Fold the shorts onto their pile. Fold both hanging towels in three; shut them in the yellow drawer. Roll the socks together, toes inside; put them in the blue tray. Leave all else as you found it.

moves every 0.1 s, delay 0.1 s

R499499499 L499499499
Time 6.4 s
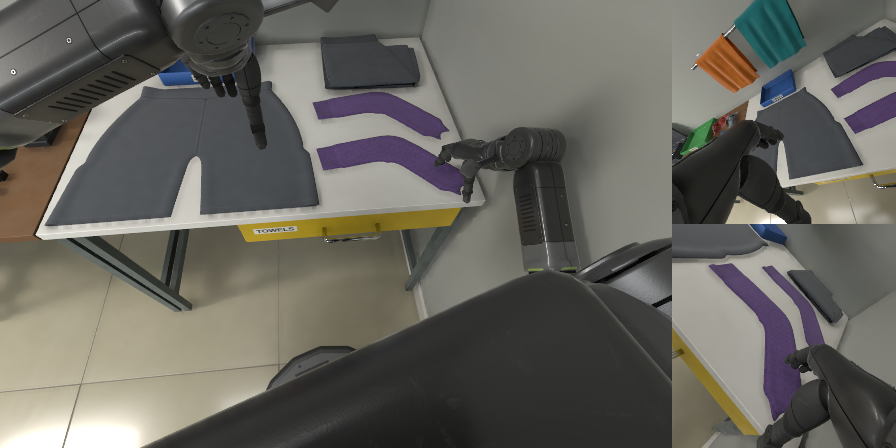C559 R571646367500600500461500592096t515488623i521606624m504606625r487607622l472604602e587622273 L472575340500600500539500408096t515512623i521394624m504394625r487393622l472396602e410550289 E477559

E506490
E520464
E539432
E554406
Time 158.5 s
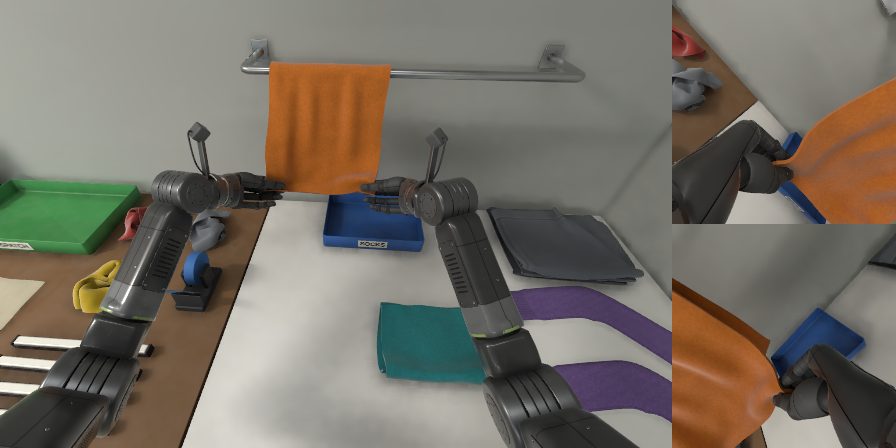C542 R520600390417531546556548568000t514538625i522550625m504547626r487547621l472549609e567615285 L470601393589531534546452425000t513458625i521447626m502451626r487453622l472451609e420612291 E504542

R498474473486499502500e526478515 L498474473486500500500
R498474473486499502500e525475516 L498472474486500500500
R498473475487499502500e516476516 L498471475486500499500
R498475478488499502500e505480514 L498472478488501499500
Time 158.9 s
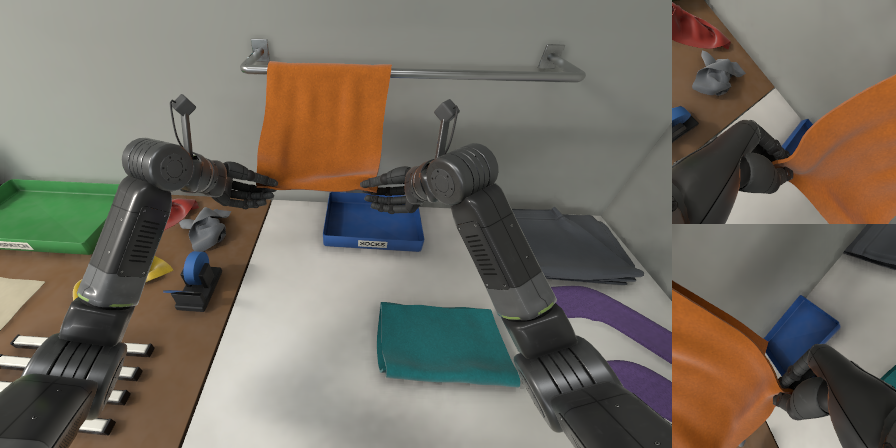C542 R519590379416537541555562556000t514538625i522550625m504547626r487547621l472549609e577607291 L468591382588538529547438437000t513458624i521447626m502451626r487453622l472451609e416607294 E504542

R498477481489499501500e499483513 L498475481490501500500
R498483487492499501500e501485510 L499481486493501500500
R499489492495499501500e503489507 L500488491495501500500
R500495496e503494503 L501494496
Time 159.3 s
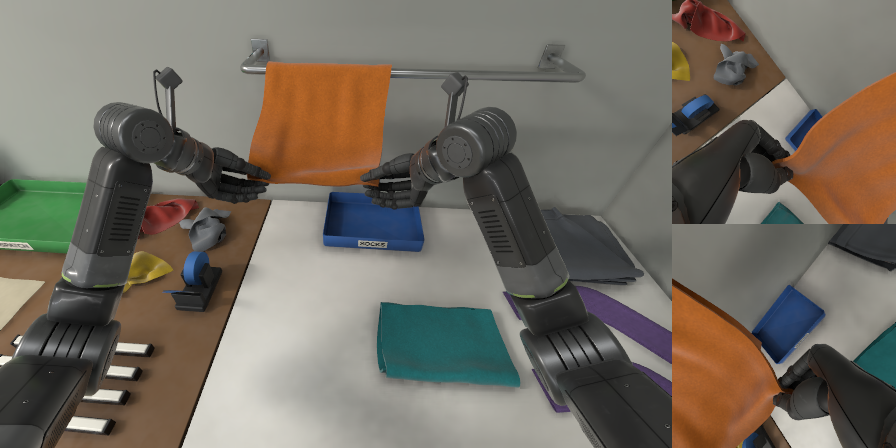C542 R518583372416541535553570547000t514538625i522550625m504547626r487547621l472549609e578600296 L467583375588541524547430446000t513458624i521447626m502452626r487453622l472451609e415601298 E504542

L501497498
hold
hold
hold
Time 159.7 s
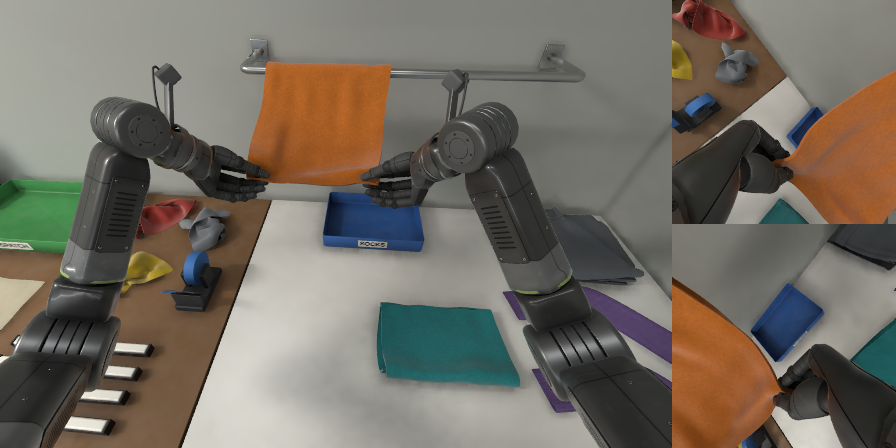C542 R518582371415541534553571546000t514538625i522550625m504547626r487547621l472549609e579598296 L467582375588541523547429447000t513458624i521447626m502452626r487453622l472451609e415600299 E504542

hold
hold
R501500499
hold
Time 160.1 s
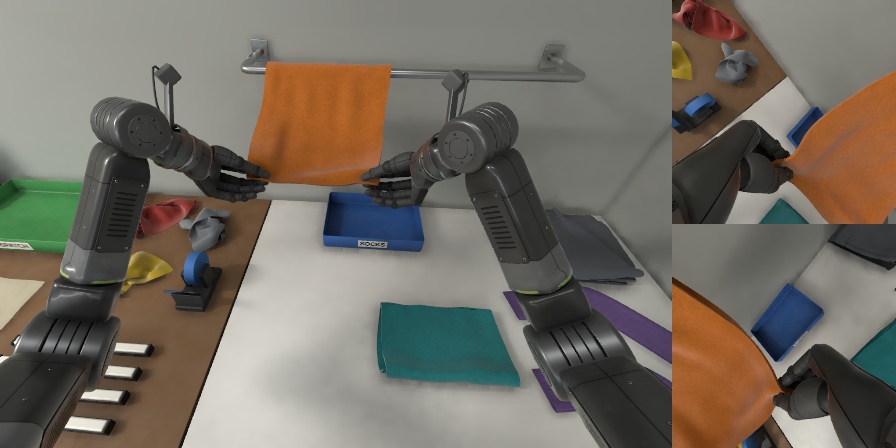C542 R518582371415541534553571546000t514538625i522550625m504547626r487547621l472549609e579598296 L467582375588541523547429447000t513458624i521447626m502452626r487453622l472451609e415600299 E504542

hold
R501498499 L501498498
R501494497501501500500 L501494496501500500500
R501489493503501500500 L501489494503500499500
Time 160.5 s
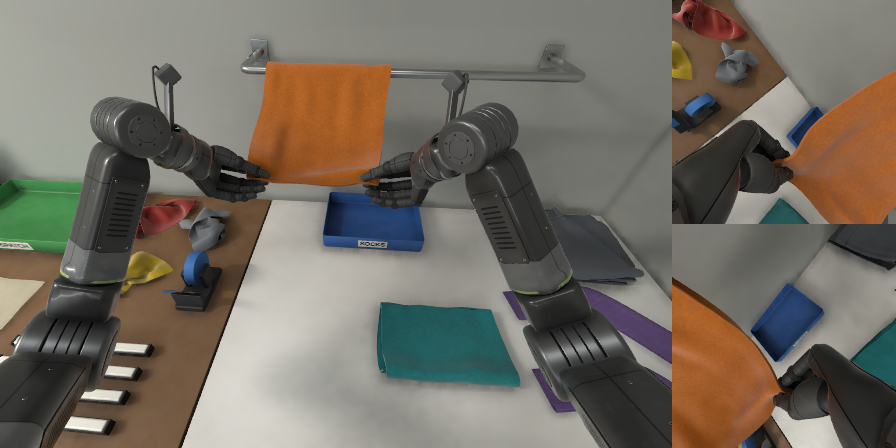C542 R518582371415541534553571546000t514538625i522550625m504547626r487547621l472549609e579599296 L468582375588541523547429447000t513458624i521447626m502452626r487453622l472451609e415600299 E504542

R502481488506500500500 L501481489506499499500
R503474483509500500500 L502473483509499499500
R503466479511501500500 L502466479511499499500
R503462477512501500500 L503462477512499498500
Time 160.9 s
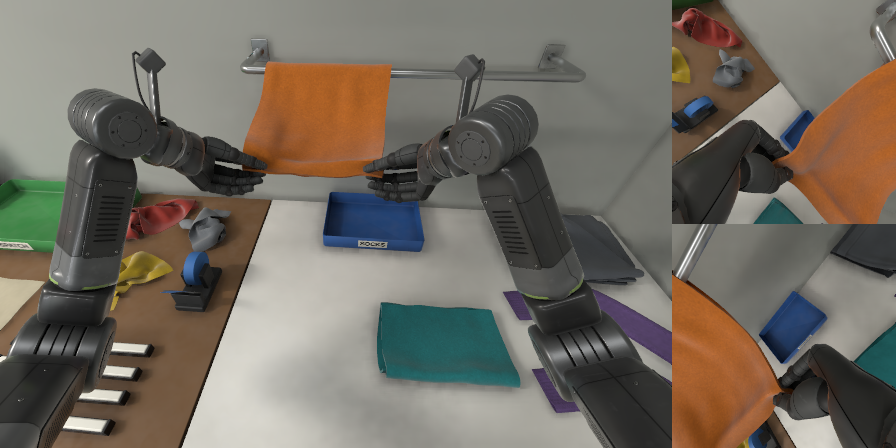C542 R519573366416537539554566553000t514538625i522550625m504547626r487547621l472549609e580598296 L468573370589537528546434440000t513458624i521447626m502452626r487453622l472451609e414600298 E504542

R504461476513501500500 L503460476513499498500
R504461476513501500500 L503461475513500498500
R504461475513501500500 L504461474512500498500
R505462475513501501500e507488504 L504462475512499498500e487485503
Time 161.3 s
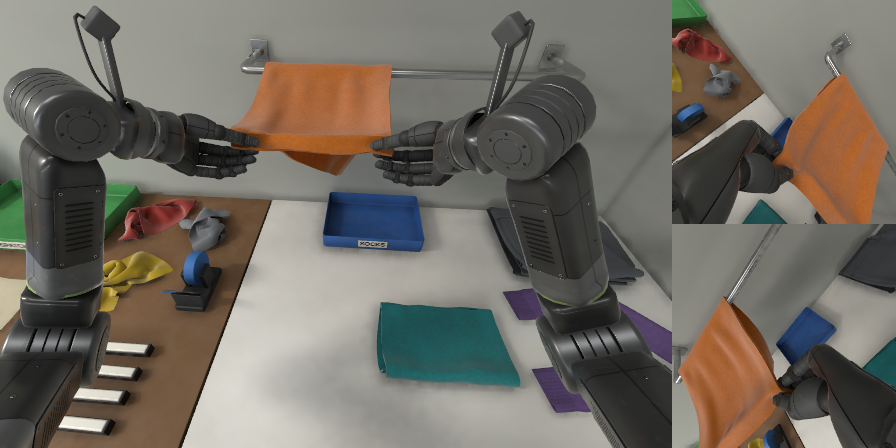C542 R520557357417529547555555563000t514538625i522550625m504547626r487547621l472549609e582596297 L469556360589529535545445430000t513458624i521447626m502451626r487453622l472451609e413599299 E504542

R505462475513500501500 L505461475513499498500e485483503
R505462475512500501500 L505462475512499497500
R505466477511501501500 L505466477511500497500
R505471480510501501500 L505471480510500498500
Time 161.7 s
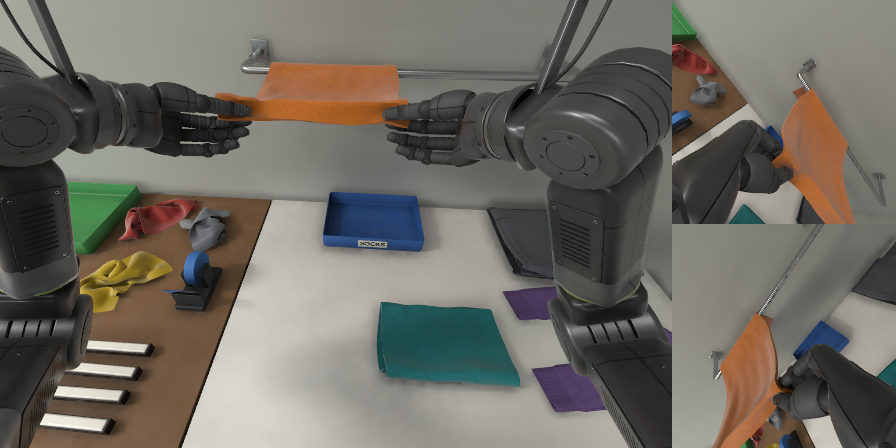C542 R522540347417519552555543572000t514538625i522550625m504547626r487547621l472549609e585590300 L471540350589519541545457422000t513458624i521447626m502451626r487453622l472451609e409592301 E504542

R504479486507500501500 L503479486507500499500
R503486490504500501500 L502486491504500499500
R501494495 L501493495502500499500
R501497497501500500500
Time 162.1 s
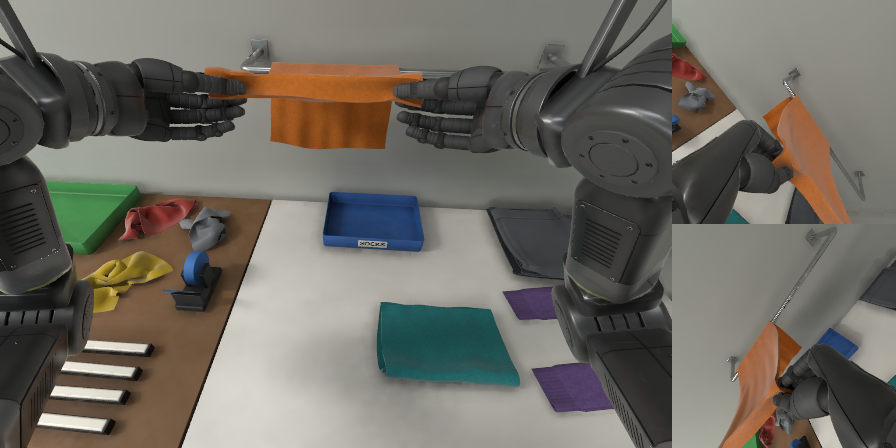C542 R523533342417513554555537575000t514538625i522550625m504547626r487547621l472549609e585586302 L472532346590514542544463418000t513458624i521447626m502451626r487453622l472451609e410589304 E504542

hold
hold
hold
B496501500
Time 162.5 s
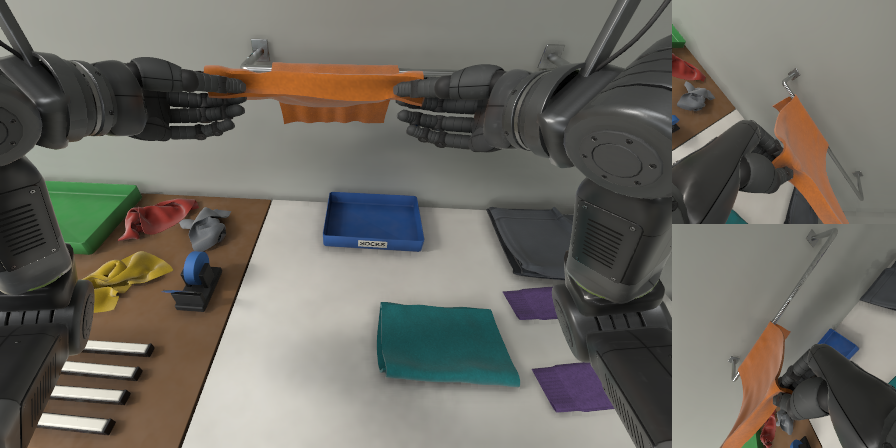C542 R523532342417513554555537575000t514538625i522550625m504547626r487547621l472549609e585586302 L472532345590513543544463418000t513458624i521447626m502451626r487453622l472451609e410589304 E504542

B487503500
B475505501
B463507501
B454509501
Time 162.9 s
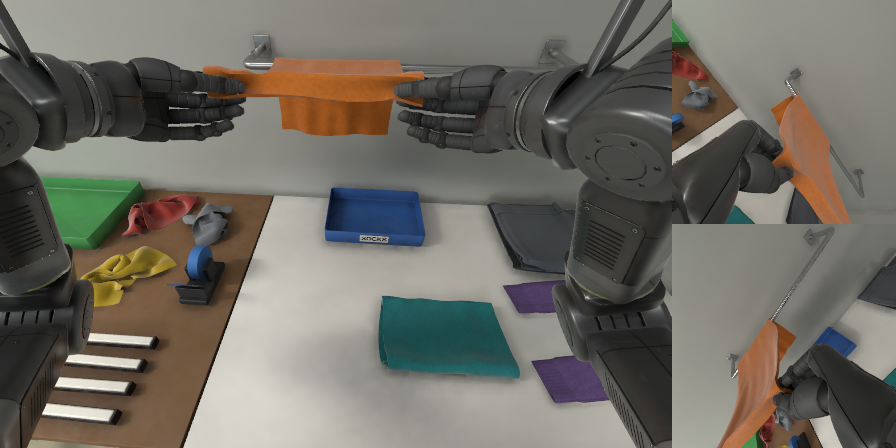C543 R523533341417513554555537575000t514538625i522550625m504547626r487547621l472549609e585586301 L472532344590513542544463418000t513458624i521447626m502451626r487453622l472451609e410588303 E504542

B447511501
R499499499 B441512501
B437513501
B436513502
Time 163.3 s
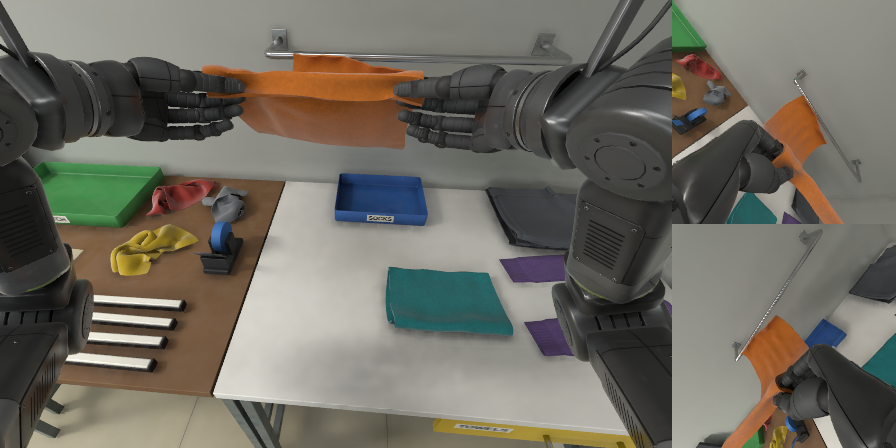C542 R523532341417513554555537575000t514538625i522550625m504547626r487547621l472549609e585586305 L472532345590513543544463418000t513458624i521447626m502451626r487453622l472451609e411588307 E504542

B437513502
B439512501
B444511501
B451510501
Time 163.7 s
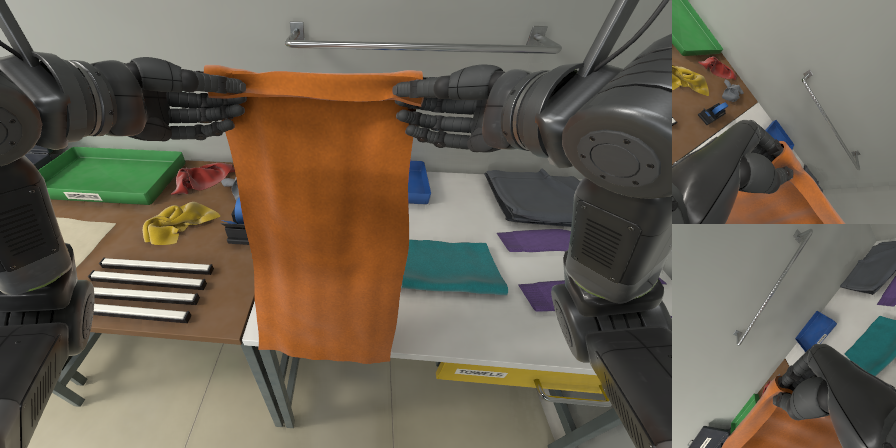C542 R523532342417513554555537575000t514538625i522550625m504547626r487547621l472549609e586586305 L472532346590513543544463418000t513458624i521447626m502451626r487453622l472451609e411589308 E504542

B460508501
B470506501
B480504501
B491502500
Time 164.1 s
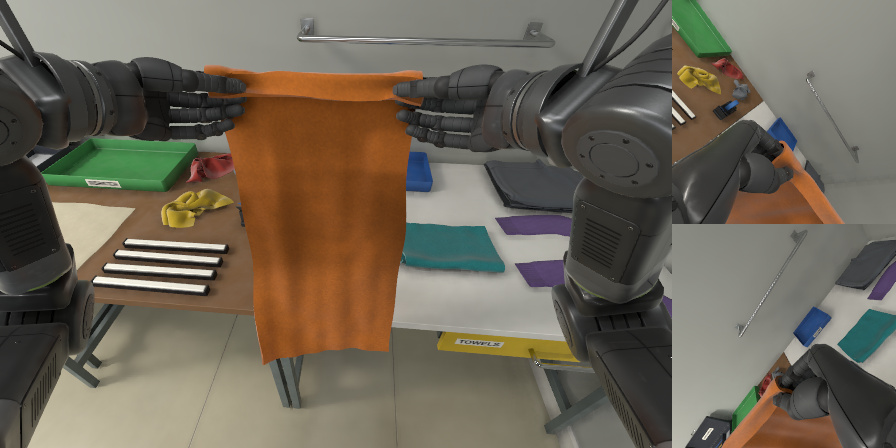C542 R523532342417513555555537575000t514538625i522550625m504547626r487547621l472549609e585586304 L472532346590513543544464418000t513458624i521447626m502451626r487453622l472451609e411589306 E504542

hold
hold
hold
hold
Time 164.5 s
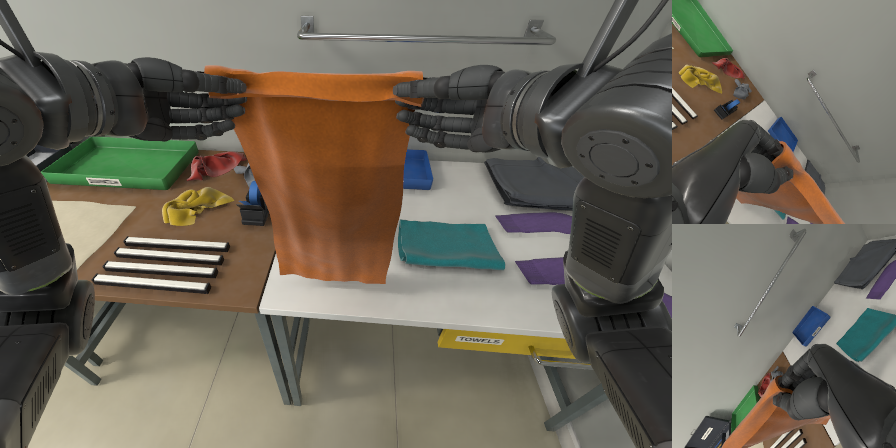C542 R523533342417513554555537575000t514538625i522550625m504547626r487547621l472549609e584586301 L472532345590513542544463418000t513458624i521447626m502451626r487453622l472451609e410589303 E504542

hold
hold
hold
hold
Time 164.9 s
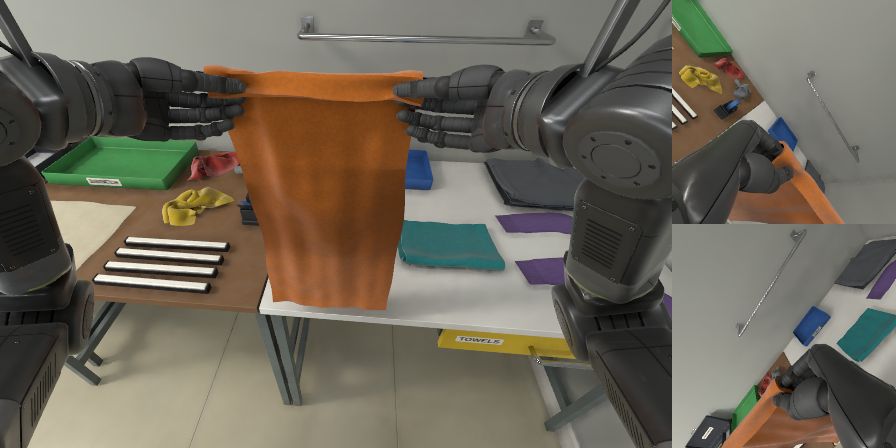C542 R523532342417513554555537575000t514538625i522550625m504547626r487547621l472549609e585586302 L472532345590513543544463418000t513458624i521447626m502451626r487453622l472451609e410589304 E504542

hold
E500501
E500511
E500529
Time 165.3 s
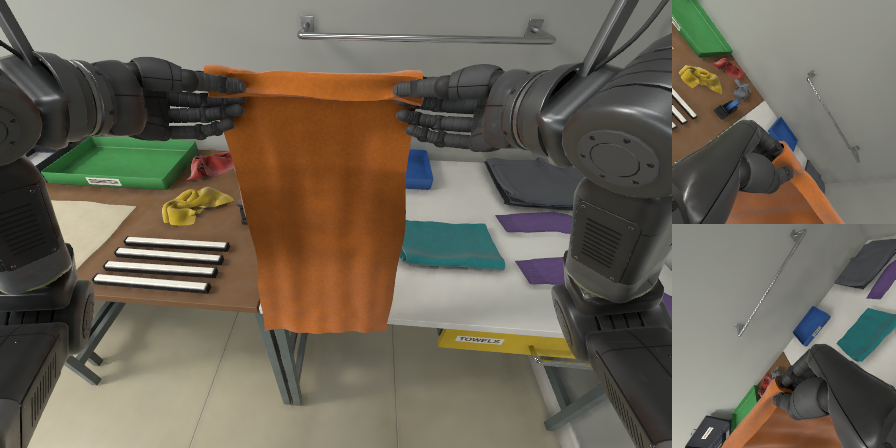C542 R523532342417513554555537575000t514538625i522550625m504547626r487547621l472549609e584586302 L472532345590513543544463418000t513458624i521447626m502451626r487453622l472451609e410589304 E504542

E500542
E500538
hold
hold
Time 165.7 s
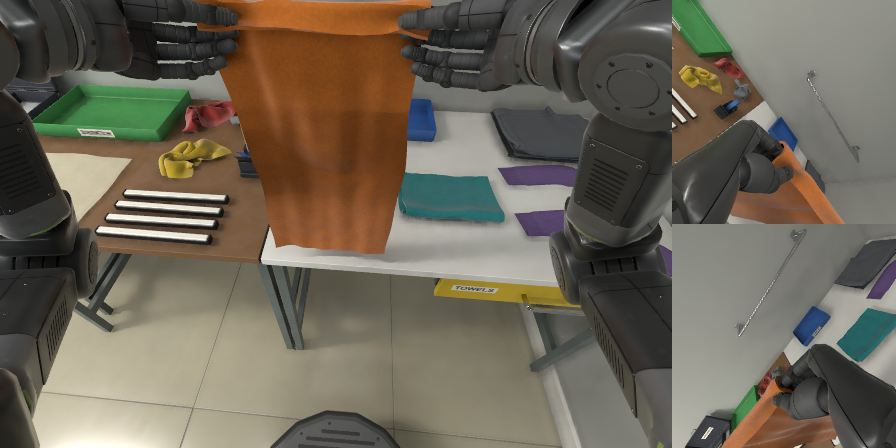C551 R523530344417513554555537575000t514538625i522550625m504547626r487547621l472549609e584583303 L472529347590513543544463418000t513458624i521447626m502451626r487453622l472451609e410586305 E504551

hold
hold
hold
hold
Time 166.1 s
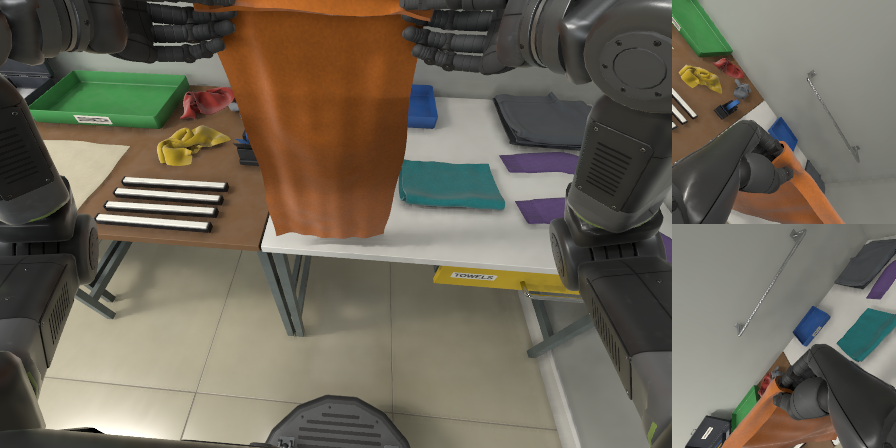C552 R523529344417513554555537575000t514538625i522550625m504547626r487547621l472549609e584583304 L472529347590513543544463418000t513458624i521447626m502451626r487453622l472451609e410586306 E504552

hold
hold
hold
hold
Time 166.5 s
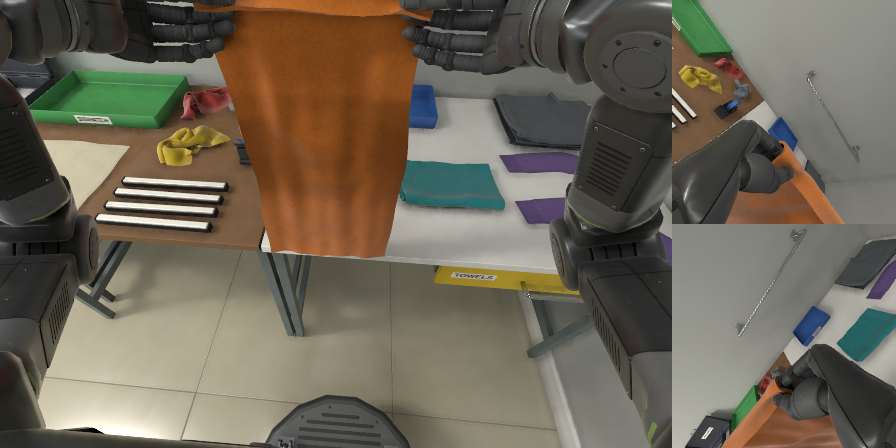C552 R523529344417513554555537575000t514538625i522550625m504547626r487547621l472549609e584583304 L472529347590513543544463418000t513458624i521447626m502451626r487453622l472451609e410586306 E504552

hold
hold
hold
hold
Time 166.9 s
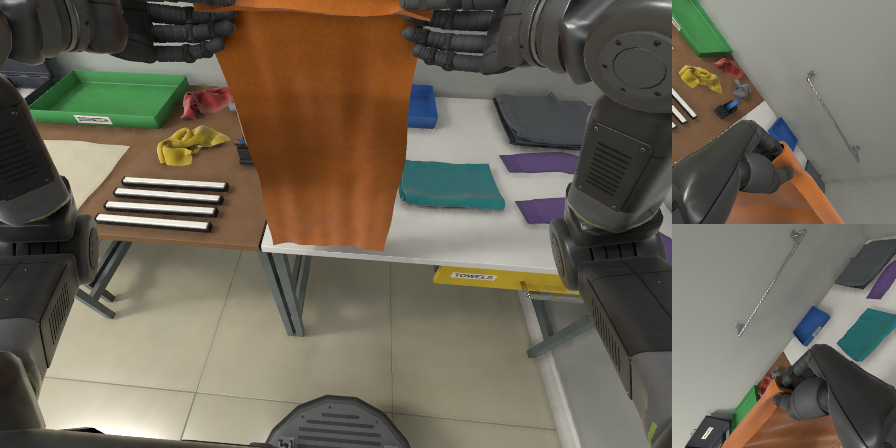C552 R523529344417513554555537575000t514538625i522550625m504547626r487547621l472549609e584583304 L472529347590513543544463418000t513458624i521447626m502451626r487453622l472451609e410586306 E504552

hold
hold
hold
hold
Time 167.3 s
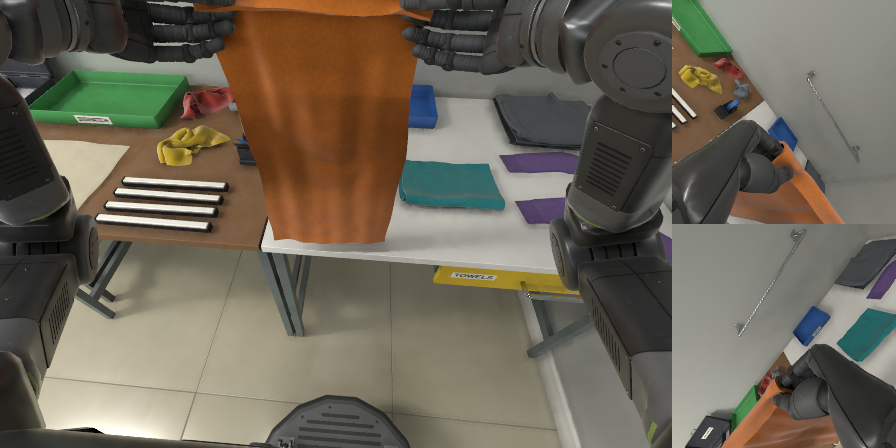C552 R523529344417513554555537575000t514538625i522550625m504547626r487547621l472549609e584583304 L472529347590513543544463418000t513458624i521447626m502451626r487453622l472451609e410586306 E504552

hold
hold
hold
hold
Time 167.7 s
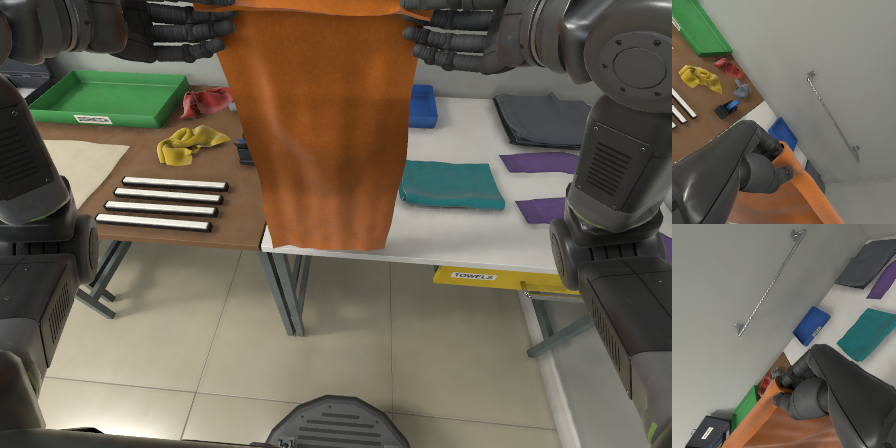C552 R523529344417513554555537575000t514538625i522550625m504547626r487547621l472549609e584583304 L472529347590513543544463418000t513458624i521447626m502451626r487453622l472451609e410586306 E504552

hold
hold
hold
hold
